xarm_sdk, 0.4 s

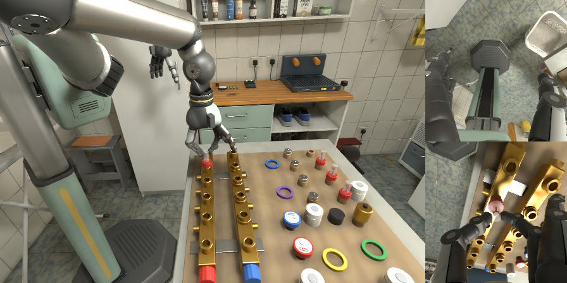R 216 -492 136, 1 0 -100, 95 -33 1, 10, tips 0 -15 144, 23 83 143, 0 13 146, -23 80 145. L 409 -47 239, 0 0 -100, 0 -100 0, 126, tips 0 76 145, 23 -74 147, 0 -74 147, -23 -74 147. Base. Camera -132 -881 482, 60 61 -52, 70 -71 -4
right.set_servo_cartesian([216.1, -492.3, 135.6, 179.6, 0.0, 71.0])
right.set_gripper_position(68)
right.move_thumb(0.0, -14.7, 144.0)
right.move_index(23.0, 83.4, 143.5)
right.move_middle(0.0, 13.1, 145.9)
right.move_ring(-23.0, 79.5, 144.7)
left.set_servo_cartesian([408.6, -47.2, 238.7, -179.8, 0.1, 0.0])
left.set_gripper_position(850)
left.move_thumb(0.0, 75.7, 144.9)
left.move_index(23.0, -74.1, 146.5)
left.move_middle(0.0, -74.1, 146.5)
left.move_ring(-23.0, -74.1, 146.5)
base.move(0.0, 0.0, 0.0)

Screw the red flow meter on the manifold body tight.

right.set_servo_cartesian([216.2, -491.5, 136.5, 179.8, 0.0, 37.5])
right.set_gripper_position(0)
right.move_thumb(0.0, -1.3, 138.2)
right.move_index(23.0, 88.3, 139.8)
right.move_middle(0.0, -7.0, 136.7)
right.move_ring(-23.0, 79.1, 144.8)
left.set_servo_cartesian([408.3, -47.1, 238.7, -179.8, 0.2, 0.0])
base.move(0.1, -0.2, 0.0)
